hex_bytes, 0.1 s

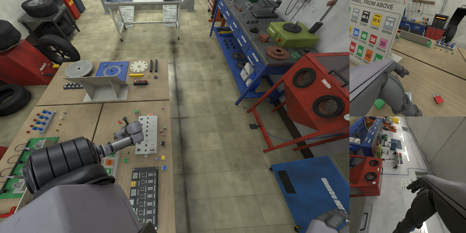R 507 493 -139, 95 30 -3, 19 -51 84, 96, tips 15 -12 123, 26 105 124, 5 106 125, -16 106 122, -40 102 103. L -413 832 341, -41 73 55, 70 -13 70, 90, tips 15 5 124, 25 -98 127, 5 -102 125, -11 -40 66, -27 -37 59. Base. Camera 1763, 0 87 49, 100 0 0

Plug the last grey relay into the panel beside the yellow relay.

8008008008008008000008008008008008008008008008008008008008008008007FA80082385C7C57403AC8017CA7FD7FA81E80380082D7FF800800800800800800800800800
